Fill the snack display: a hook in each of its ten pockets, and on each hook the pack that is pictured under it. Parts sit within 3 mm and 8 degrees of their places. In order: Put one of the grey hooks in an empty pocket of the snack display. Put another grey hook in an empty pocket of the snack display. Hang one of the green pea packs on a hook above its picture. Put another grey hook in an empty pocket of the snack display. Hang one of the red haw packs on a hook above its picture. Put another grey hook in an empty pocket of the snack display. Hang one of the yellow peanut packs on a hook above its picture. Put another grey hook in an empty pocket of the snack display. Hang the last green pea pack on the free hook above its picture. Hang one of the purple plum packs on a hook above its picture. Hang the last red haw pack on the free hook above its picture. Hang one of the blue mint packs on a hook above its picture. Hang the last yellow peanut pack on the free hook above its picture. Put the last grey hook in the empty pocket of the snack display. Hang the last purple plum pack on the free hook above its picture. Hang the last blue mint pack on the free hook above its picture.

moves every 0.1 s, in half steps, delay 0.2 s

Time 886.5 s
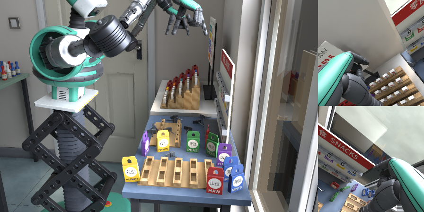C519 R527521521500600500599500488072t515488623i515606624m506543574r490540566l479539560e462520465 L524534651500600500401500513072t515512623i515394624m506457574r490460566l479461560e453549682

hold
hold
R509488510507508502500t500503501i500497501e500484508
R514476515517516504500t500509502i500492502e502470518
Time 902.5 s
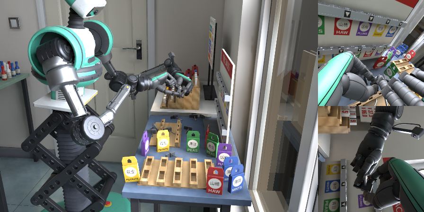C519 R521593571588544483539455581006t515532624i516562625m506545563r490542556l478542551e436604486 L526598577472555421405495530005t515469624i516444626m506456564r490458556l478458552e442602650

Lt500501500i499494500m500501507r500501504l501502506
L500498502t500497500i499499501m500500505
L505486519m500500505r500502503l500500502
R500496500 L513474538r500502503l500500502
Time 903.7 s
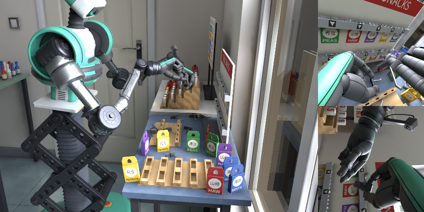C519 R534573579587546484535462586006t515532624i516562625m506545562r490543556l478542551e456593494 L529591587472555421405495530008t515470624i515436626m506457574r490460565l479461559e445599654

R592440549470476513500
R594456547468472512500
R590484546469472510500
R582512540475472508500e534418539
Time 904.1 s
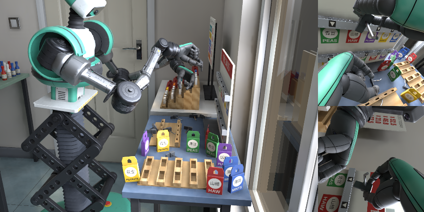C519 R553561589585550488524483596006t515532624i516562625m506545562r490543556l478542551e472573503 L529591587472555421405495530008t515470624i515436626m506457574r490460566l479461559e445599654

R564528525483480506500e520438522
R547528505492488502500e514456505
R524518498e506478499
R509508496500498500500
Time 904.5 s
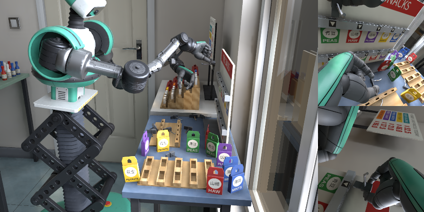C519 R566565595584553492511498599006t515532624i516562625m506545562r490543556l478542551e478559509 L529592587472555421405495530008t515470624i515436626m506457574r490460566l479461559e445599654

hold
hold
hold
hold
R502500500
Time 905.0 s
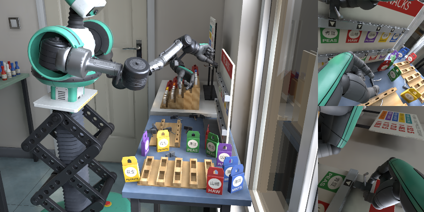C519 R568566595585553493510498599006t515532624i516562625m506545562r490543556l478542551e478558509 L529592587472555421405495530008t515470624i515436626m506457574r490460566l479461559e445599654

R504500499
R508500500498500500500e503488503
R510502500e507480504
R513502501497502503500e504480507
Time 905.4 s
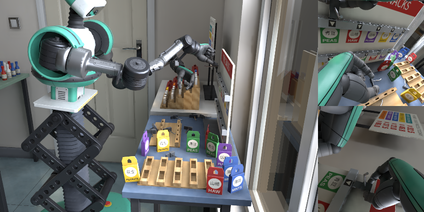C519 R568566595584553493510498599006t515532624i516562625m506545562r490543556l478542551e478557509 L529592587472555421405495530008t515470624i515436626m506457574r490460566l479461559e445599654

R512502499e504484507
R508502500e503484503
R506506499e501488498
R502506500e501492496
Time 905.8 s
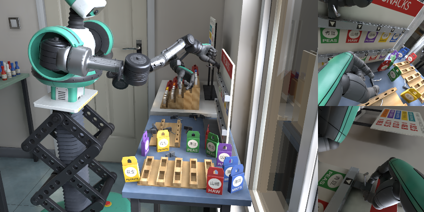C519 R571567595584554491511500599006t515532624i516562625m506545562r490543556l478542551e479553510 L529592587472555421405495530008t515470624i515436626m506457574r490460566l479461559e445599654

R500510498e501496496
R500512498t502513496e501498496
R500510500e500498498
R498512500e501498498
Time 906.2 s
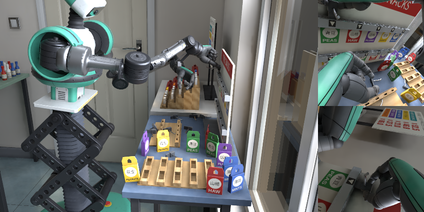C519 R571568594584554491511500599006t515533624i516562625m506545562r490543556l478542551e479552509 L529591587472555421405495530008t515470624i515436626m506457574r490460566l479461559e445599654

R498512500e501498498
R500512500e501498498
R500510500e502496500
R500510500e500496498
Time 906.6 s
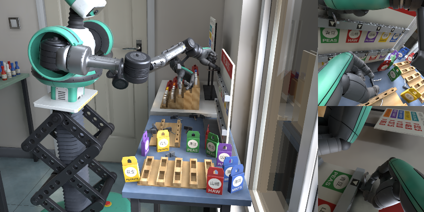C519 R571571595584554491511500599006t515533624i516562625m506545562r490543556l478542551e479552509 L529592587472555421405495530008t515470624i515436626m506457574r490460566l479461559e445599654

R500508500
hold
hold
hold
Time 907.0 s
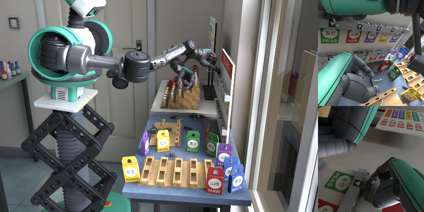C519 R571572595584554491511499599006t515533624i516562625m506545562r490543556l478542551e479551509 L529591587472555421405495530008t515470624i515436626m506457574r490460566l479461559e445599654

Rt502508498i501492498
Rt500501500i500499500
Rt500499500i500501500
Rt500499500i500501500
Rt500498500i500502500
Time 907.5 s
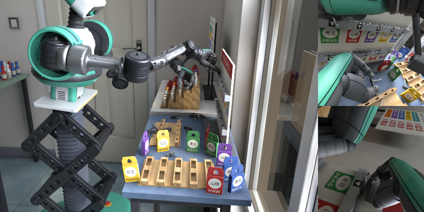C519 R571572595584554491511499599007t515532624i516563625m507545562r490543556l478542551e479551509 L529591587472555421405495530008t515470624i515436626m506457574r490460566l479461559e445599654

Rt500497500i500502500
Rt501494500i500505500m500499503r500498502l500499502
R498498500i500504500m500498507r500499504l500499503
Rm500499509r500497505l501498506
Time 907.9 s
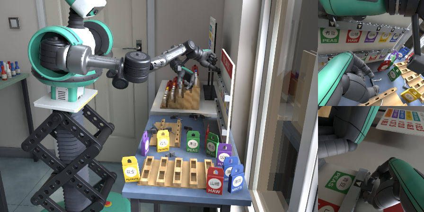C519 R571573595584554491511500599012t514529624i516566625m506545562r490543556l478542551e479551509 L529592587472555421405495530008t515470624i515436626m506457574r490460566l479461559e445599654

Rt500498500r500499506l500499504
R494496499m500500505
R480486501m500500502r500500504l500500502
R458474498m500500502r500500502
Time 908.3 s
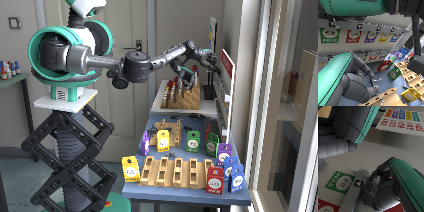C519 R571572595584554491511500599017t515524624i516570625m507543572r490540563l478540556e479552508 L529591587472555421405495530008t515470624i515436626m506457574r490460566l479461559e445599654

R433466488500502502500i499500500r500500502
R418472469501504506500l501500501
R421492437502506508500
R434518409500508508500l500500501
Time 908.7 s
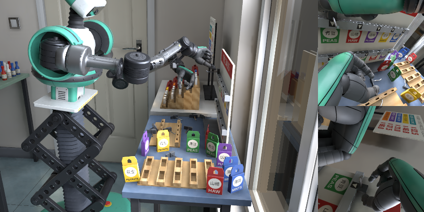C519 R561568593583555491511499599017t515524624i515570625m507543574r490540565l478540558e479552500 L529592587472555421405495530008t515470624i515436626m506457574r490460566l479461559e445599654

R451542393500508508500l500499501e468522397
R462558394500508510500
R466574403500508510500
R465586418500508510500
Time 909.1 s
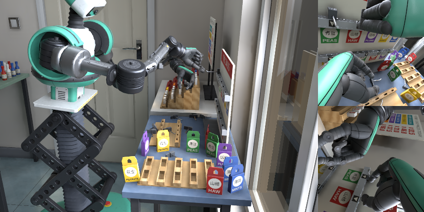C519 R548574573579559487517499599018t515524624i515570625m507543574r490540566l478539559e472557480 L529592587472555421405495530008t515470624i515436626m506457574r490460566l479461559e445599654

R465600434500508510500
R463608451500508510500
R464614470502508510500
R465618482502508508500
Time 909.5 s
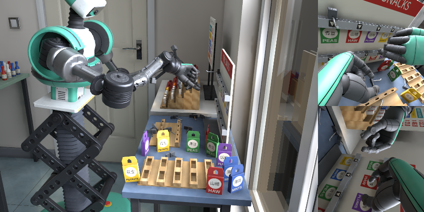C519 R541590560575564484521499598018t515524624i515570625m507543574r490540566l479539559e463566468 L529591587472555421405495530008t515470624i515436626m506457574r490460566l479461559e445599654

R467622490502508508500e469552499
R471618493499508506500
R476610496499506506500
R483594498501504504500
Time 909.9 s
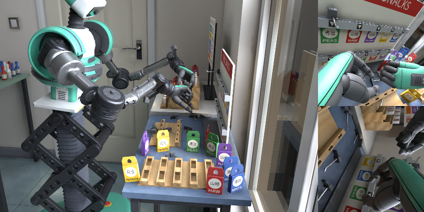C519 R534615556570568481527499596018t515524624i515570625m507543574r490540566l479539559e456577468 L529592587472555421405495530008t515470624i515436626m506457574r490460566l479461559e445599654

R489572499501502504500
R496546501
R498520500
R500506500
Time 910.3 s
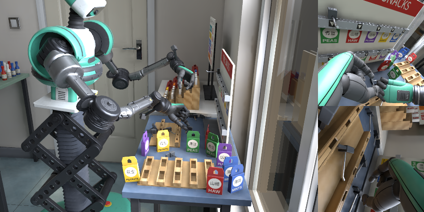C519 R531632555568571479529500596018t515524624i515570625m507543574r490540566l479539559e452583470 L529591587472555421405495530008t515470624i515436626m506457574r490460566l479461559e445599654

hold
hold
R504502499t500501500i500498500
R510508498t500504500i500495500
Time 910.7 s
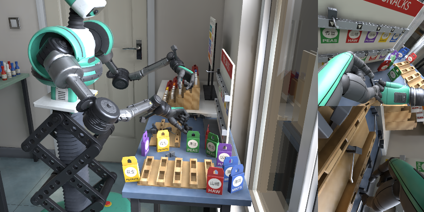C519 R531634556568571479529500596018t515524624i515570625m507543574r490540566l479539559e452584470 L529591587472555421405495530008t515470624i515436626m506457574r490460566l479461559e445599654

R512510499i500495500
R512512499500500498500t500503500i500495500
R514512497t500503500i501495500
R513516495t500503500
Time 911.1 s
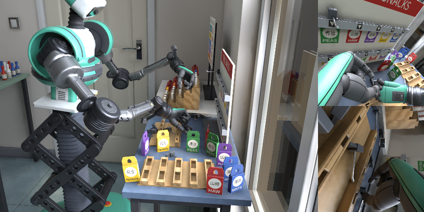C519 R534636555568570479529500596011t515528624i515564626m507543574r490540566l479539559e453584471 L529591587472555421405495530008t515470624i515436626m506457574r490460566l479461559e445599654

R515516494t500503500i500498500
R516516496t500499500i500499500
R510510498t500504499i500494498m500500499r500500499l500500499
Rt500501500i499500500m499500500r500500501l501500500
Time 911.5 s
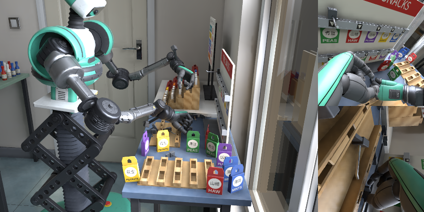C519 R536639554568570479529500596007t515530624i516561626m507543574r490540566l479539559e453585473 L529591587472555421405495530008t515470624i515436626m506457574r490460566l479461559e445599654

Rt500502500i500498500r499500500
R500498500t500505499i501495499m500500499r500500499l500500499
Rt500500501i500502500m500500501r500500501l500500501
Rt500502501i500498501m500500501r500500501l500500501 L500498492506504499500t500505500i500495500
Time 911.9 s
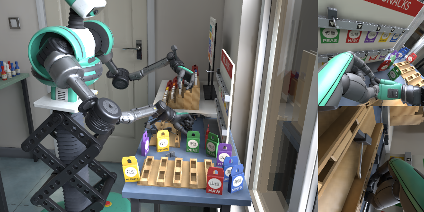C519 R537640554568570479529500596001t515534623i516556624m506543573r490540565l479539559e453585473 L529591587472555421405495530008t515470624i515436626m506457574r490460566l479461559e445599654

Rt500502501r500500501 L503492477517510494500t500507500i500494500
Rt499505500i500496500 L503488462528516487500
Rt500505500i501493500 L503484452537522483500t500503500
Rt500505500 L502484448542526479500
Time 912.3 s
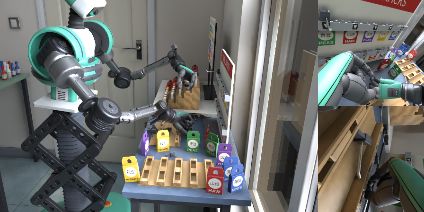C519 R537640554568570479529500596000t515536625i516556626m506543574r490540567l479539560e453585473 L530591583470564429407496535017t515476624i515431626m506457575r490460566l479461559e451597653

Rt500502499i500498499 L504482448546528478500
Rt501506498i501495498m500500498r500500498l500500499 L502484450546528478500
Rt501511496i502490496m500500497r500500497l501500497 L501484452546528478500
R500490500498500499500m500500497r500500497 L499486453546528478500
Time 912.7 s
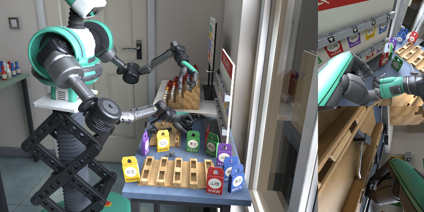C519 R537640554568570479529500596000t515538625i516554626m506543574r490540566l479539560e453585473 L530589574470586458414495551018t515476624i515430626m506457575r490460566l479461559e465588650

R498472500495500497500m500500497r500500497l501501497 L499486453546528478500
R498452500487498489500m500500497r500500497l501500497 L498486451546528478500
R496442501473496476500m500500497r500500497l500500498 L499488453546528478500
R494440501463496466500m500500497r500500497l500500498e509490504 L499490453546528478500
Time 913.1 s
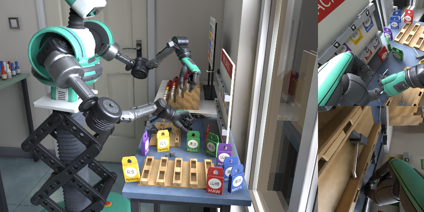C519 R537635554570567477529503596000t515539624i517554625m506543570r490540562l479539556e454584472 L531587566479597494425488565018t515476624i515430626m506457575r490460566l479461559e477579641

R490444502459496461500e510492508 L499490453546526478500
R492446500457500459500m500500497r500501497l500501498 L498490451544526479500
R492450500457504459500 L498494449544528479500
R492450500459510459500t502509497m500500497l500501498 L498496449544528479500
